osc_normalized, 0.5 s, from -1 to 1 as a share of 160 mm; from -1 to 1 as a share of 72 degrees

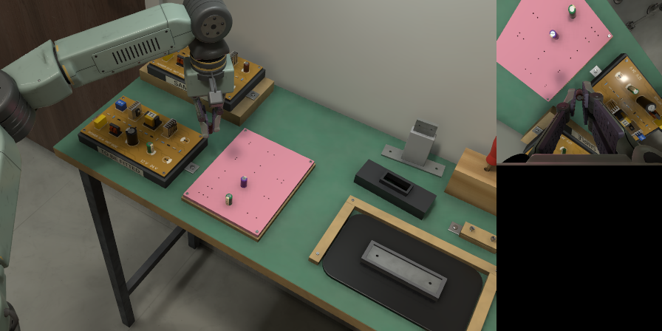R 775 154 959, 0 0 -100, -84 55 0, 10. Camera 250 -435 1728, 49 45 -75, 71 -71 4

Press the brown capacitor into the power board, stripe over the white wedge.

[-0.131, 0.256, -0.098, 0.002, -0.001, -0.521, 1.00]
